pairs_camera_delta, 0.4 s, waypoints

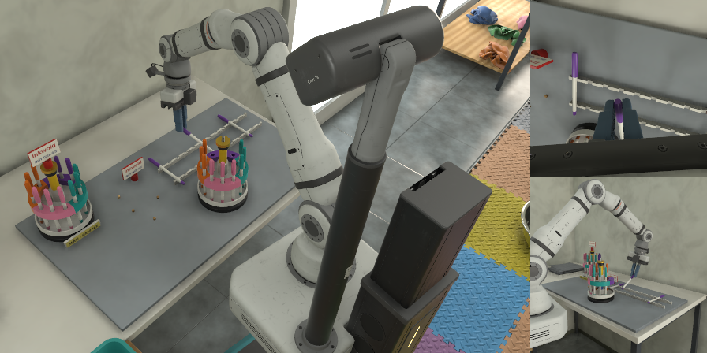R -236 -142 1436, -2 85 53, 40 -48 78, 9. Base. Camera 1033, 6 -71 -70

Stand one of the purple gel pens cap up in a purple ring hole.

position x=+54 y=-41 z=-51 rotation rx=+2.8 ry=-25.6 rz=+7.1 grip=-3 | base forward=+0 left=+0 turn_left=+0.0
